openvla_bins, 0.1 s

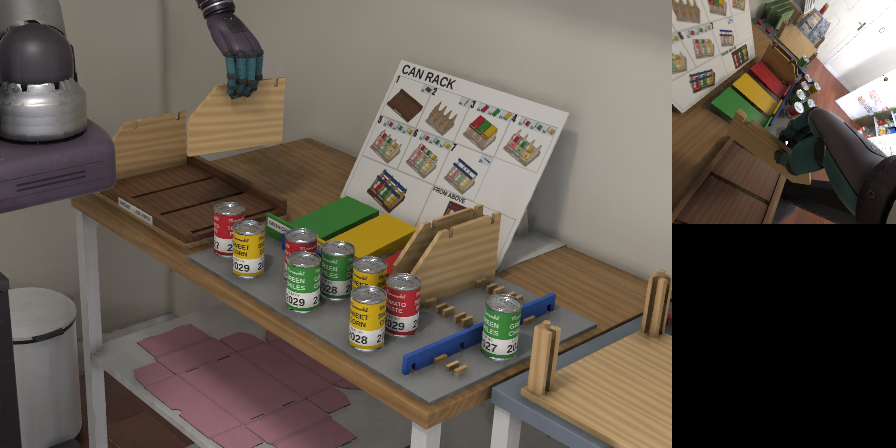R -170 -243 2018, -9 89 45, 68 39 -63, 2, tips 15 37 124, 21 56 124, 3 53 122, -12 56 122, -28 67 109. Base. Camera 1662, 4 -92 -39

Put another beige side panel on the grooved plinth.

113 123 138 128 128 128 0 128 128 128 128 128 128 128 128 128 128 128 128 128 128 128 128 128 128
